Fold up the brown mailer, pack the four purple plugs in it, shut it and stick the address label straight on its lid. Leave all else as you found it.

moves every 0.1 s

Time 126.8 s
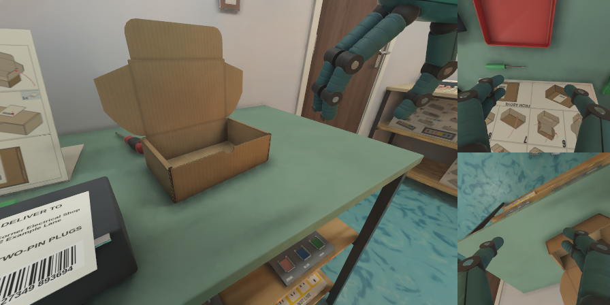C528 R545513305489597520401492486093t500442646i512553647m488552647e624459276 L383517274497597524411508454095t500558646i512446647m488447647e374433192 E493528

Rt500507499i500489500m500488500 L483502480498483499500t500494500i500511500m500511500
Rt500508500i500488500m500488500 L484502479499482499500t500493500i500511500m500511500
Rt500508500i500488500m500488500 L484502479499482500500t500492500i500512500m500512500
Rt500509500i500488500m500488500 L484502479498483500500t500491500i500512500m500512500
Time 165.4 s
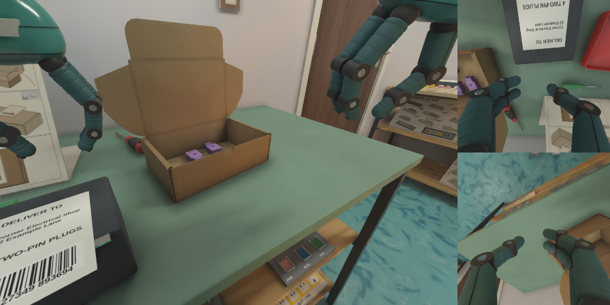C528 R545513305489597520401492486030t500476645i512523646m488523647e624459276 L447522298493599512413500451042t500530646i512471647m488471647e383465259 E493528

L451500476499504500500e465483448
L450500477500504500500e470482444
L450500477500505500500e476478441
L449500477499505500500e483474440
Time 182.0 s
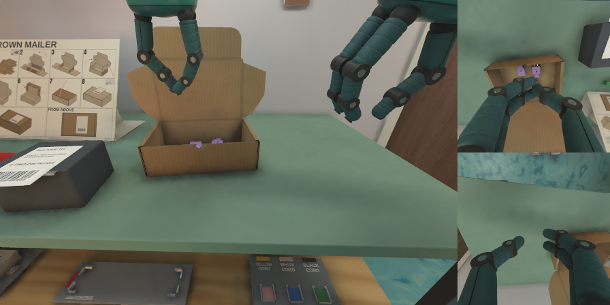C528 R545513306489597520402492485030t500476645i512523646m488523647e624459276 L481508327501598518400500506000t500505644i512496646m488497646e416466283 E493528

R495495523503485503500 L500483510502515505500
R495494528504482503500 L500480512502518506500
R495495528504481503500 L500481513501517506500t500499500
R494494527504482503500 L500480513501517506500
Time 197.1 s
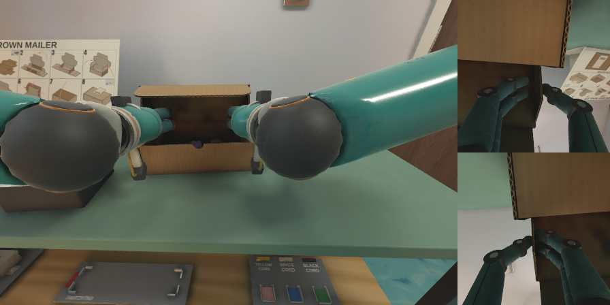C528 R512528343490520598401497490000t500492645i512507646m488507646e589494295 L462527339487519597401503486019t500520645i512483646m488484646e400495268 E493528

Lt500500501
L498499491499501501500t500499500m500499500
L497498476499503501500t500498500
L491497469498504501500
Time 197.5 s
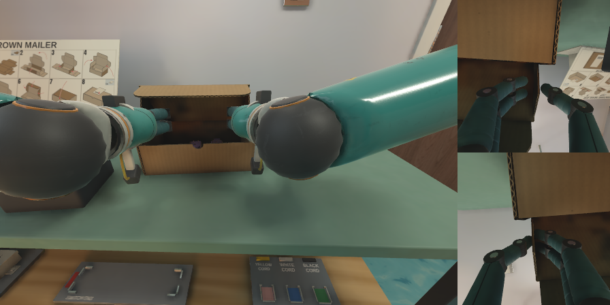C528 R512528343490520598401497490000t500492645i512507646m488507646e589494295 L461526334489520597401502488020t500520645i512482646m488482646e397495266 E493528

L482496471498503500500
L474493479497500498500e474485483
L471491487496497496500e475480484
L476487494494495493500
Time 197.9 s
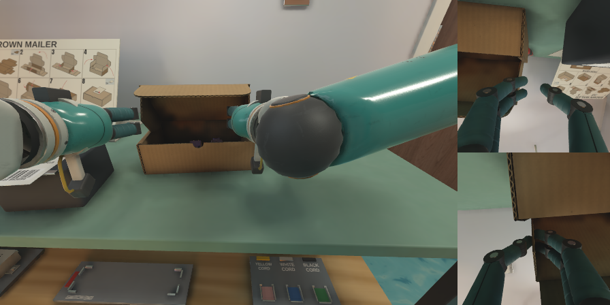C528 R512528343490520598401497490000t500492645i512507646m488507646e589494295 L451523324490524596401504489019t500519645i512482646m488482646e387488259 E493528

L484483500492493491500
L491481503491491489500
L496479505490490488500
L498480506490490488500
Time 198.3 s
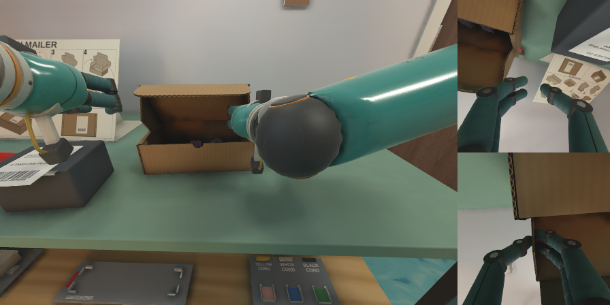C528 R512528343490519598401497490000t500492645i512507646m488507646e589494295 L447516325484539591405518476019t500519645i512482646m488482646e384481258 E493528

L499480506490490488500t500501500i500498500m500499500
L501481505490490488500t500510500i500490500m500490500e505483510
L504483505489491488500t500515500i500485500m500485500
L507485505489491488500
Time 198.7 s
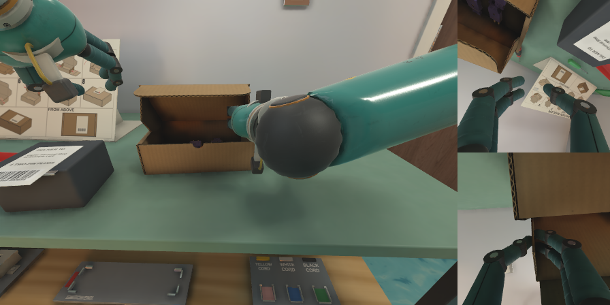C528 R512528343490519598401497490000t500492645i512507646m488507646e589494295 L447507326481555581414530459035t500527645i512475646m488475647e386474262 E493528

L509487505490490488500
L510488505490490488500
L510489505490490488500
L510489505490490488500
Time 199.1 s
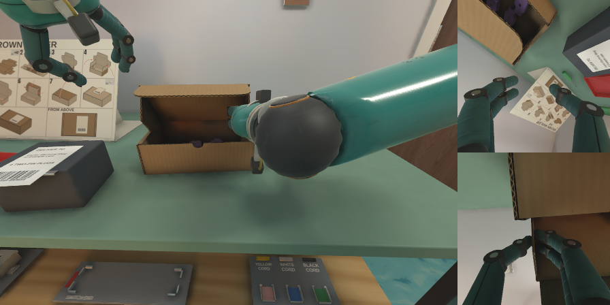C528 R512528343490520598401497490000t500492645i512507646m488507646e589494295 L451502328481571568428537442049t500534645i512467646m488467647e391472267 E493528

L510489505490491488500
L511489505490491488500
L512490505490490487500
L515491506490490487500e514495511
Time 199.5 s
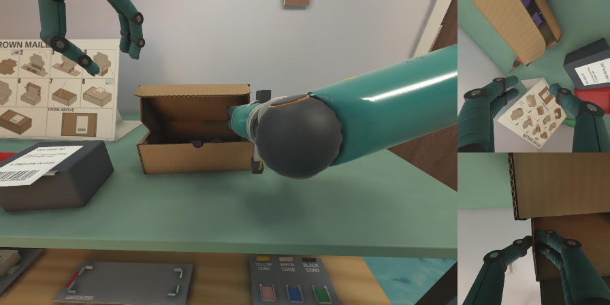C528 R512528343490520598401497490000t500492645i512507646m488507646e589494295 L456498330488583554445540427050t500534645i512467646m488467647e397471272 E493528

L518495507490491488500e515488511
L522497507490491488500e517488512
L525499507490491488500e520496513
L526501508490491488500
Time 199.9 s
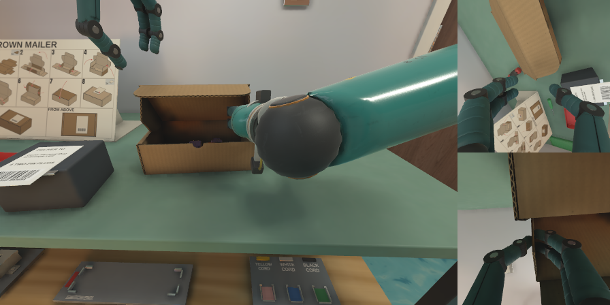C528 R512528343490520598400497490000t500492645i512507646m488507646e589494295 L466496332498592539464536414050t500534645i512467646m488467647e404467278 E493528

Rt500513494i500492496m500492497 L526501508490490488500
L527501508490490488500
L527501508491491488500
L526502508490491488500
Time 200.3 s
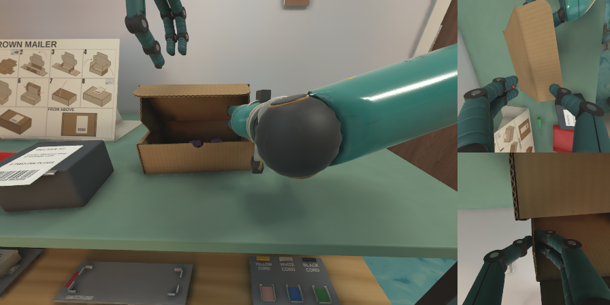C528 R512528343490520598400497491000t500492645i512507646m488508646e589494295 L478496336511596525483527405050t500534645i512467646m488467647e414469283 E493528

L526504508489491488500
L526506509489491489500
L525510509488492490500
L523513509487492491500
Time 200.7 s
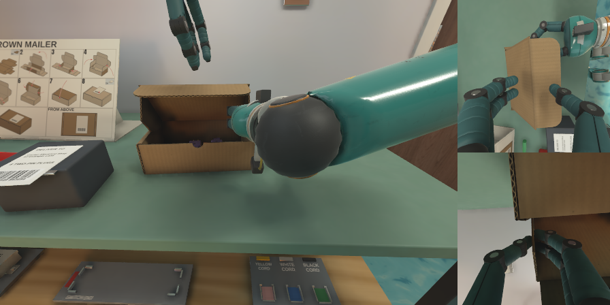C528 R512528343490520598400497491000t500492645i512507646m488508646e589494295 L488498339523596512498513401050t500534645i512467646m488467647e425472286 E493528

L521515509487493492500
L516516508489495494500
Ri500492497 L511517505491497496500
Rt500506498i500496499m500496499 L506513503494498498500
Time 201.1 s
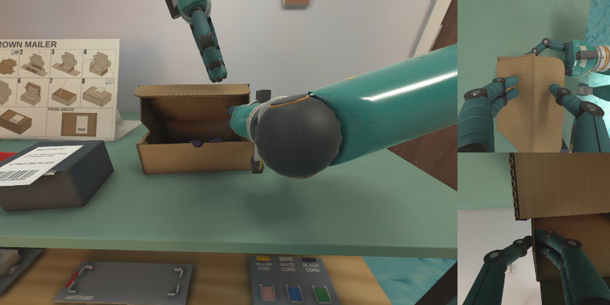C528 R512528343490520598400497491000t500492645i512507646m488508646e589494295 L497506342534594495507493401050t500534645i512467646m488467647e435474288 E493528

Rt500499500i500501500m500501500 L502506501
Rt500498500i500502500m500502500
Rt500497500i500503500m500503500
R500501501t500497500i500504500m500504500
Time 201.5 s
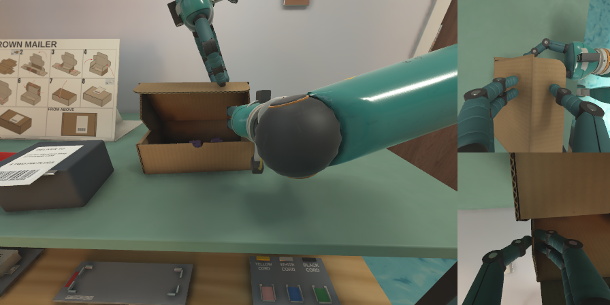C528 R512528343490520598400497491003t500489645i512509646m488510646e589494295 L498507342535594494508490401050t500534645i512467646m488467647e436475288 E493528

Rt500492500i500508500m500508500
Ri500508500
L500501500
hold
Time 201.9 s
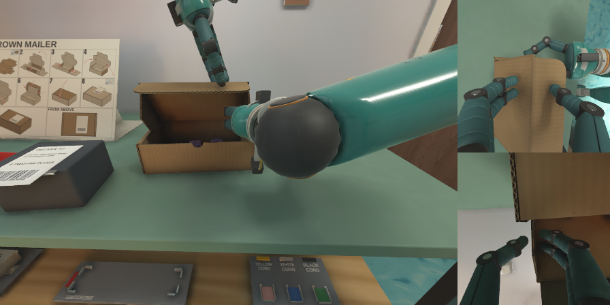C528 R512528343490520598400497491018t500482645i512517646m488517646e589494295 L498507342535594494508491401050t500534645i512467646m488467647e436475288 E493528

Rt500499500
R501499490
R503498475500500499500t500501500m500499500e500503498
R505498470498500499500t500505500i500496500m500495500e503502498
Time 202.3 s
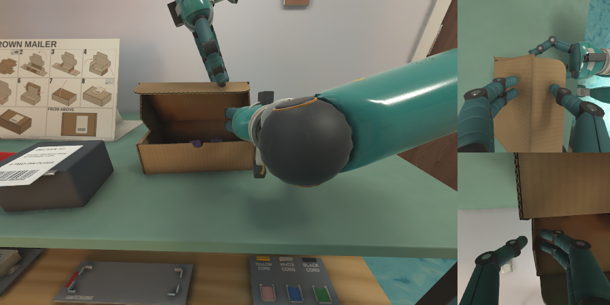C528 R513528338490520598400498491019t500481645i512518646m488517647e589495294 L498508342535594494508490401050t500534645i512467646m488467647e436475288 E493528

R507498473497498500500e509499497
R512498481494495502500t500505500i500496500m500495500
R516497491492492504500t500505500i500495500m500495500
R518497497490489505500t500505500m500495500
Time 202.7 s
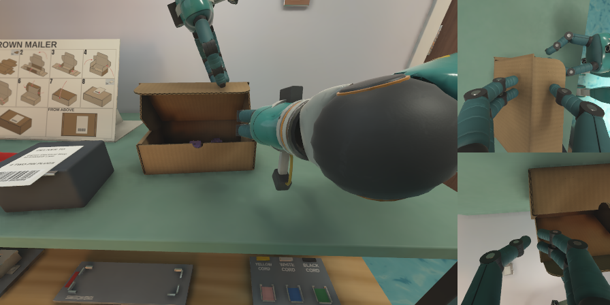C528 R517527330483528595402494484008t500488645i512513646m488512647e598491292 L498508342535594494508490401050t500534645i512467646m488467647e436475288 E493528

R518498500489488506500t500505500i500495500m500495500 Lt500500501
R516498503489488507500t500505500i500495500m500495500
R512499506489487507500t500504500i500495500m500495500 L500501499501500500500
R507500511488487507500i500495500 L500502499
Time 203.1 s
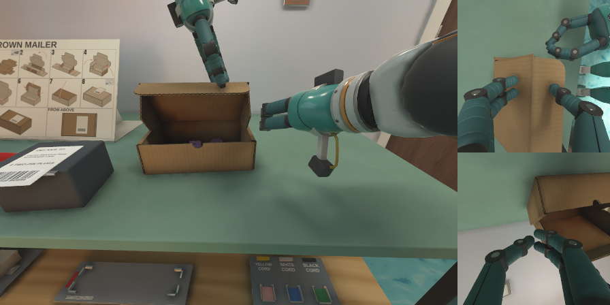C528 R523526331463540584407481467000t500493645i512508647m488506647e616478284 L498508342535594494508491401050t500534646i512467646m488467647e435475288 E493528

R501501515488487507500t500503499i500498499m500498499 L500503498502500500500
R497502517489487507500t500507497i500495498m500494498 L500503498503500500500
R495504518488487507500t500511495i500493497m500491496 L500504497t500500499
R495503519488487507500t500509496m500492497 L500504497502500500500
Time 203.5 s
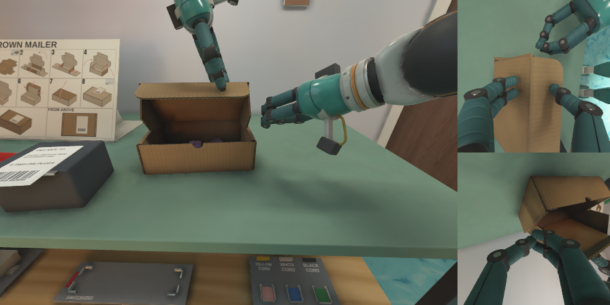C528 R522528338444548567417465455000t500496645i512505646m488504646e621469280 L498509341535594497508494401049t500534646i512467646m488467647e433477287 E493528

R495503519489486507500t500501499i500499500m500498499 L500504498503500500500
R494504519489486507500t500501500 L500504498503500500500
R493504519488487507500 L500504497503500500500
R495501515492491505500
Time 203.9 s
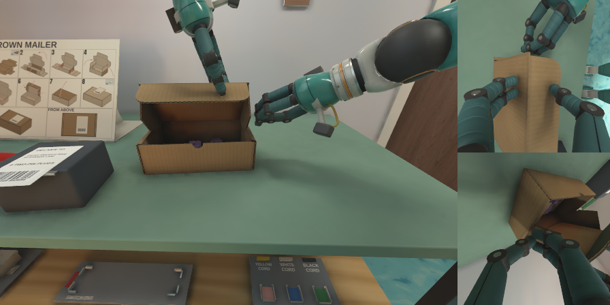C528 R520529345429551548430451448000t500495645i512505646m488504646e617462284 L498510340535594501508498400049t500534645i512467646m488467647e431479287 E493528

R498500506497496502500t500502499i500500499m500498499 L500502499
R500501500
Ri500499500 Lt500501501
Rt500502499i500498500
Lm500501500
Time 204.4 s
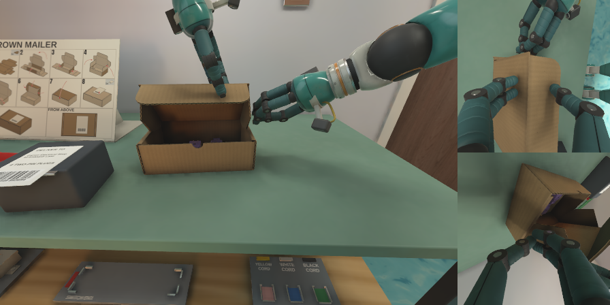C528 R519529347425551541435447447000t500496645i512505646m488504646e615461285 L498511340535594502508499400051t500535646i512467646m488466647e430479286 E493528

hold
R499500500i500499499
hold
Lt500499500
hold
Lm500502500
hold
Lt500499499
hold
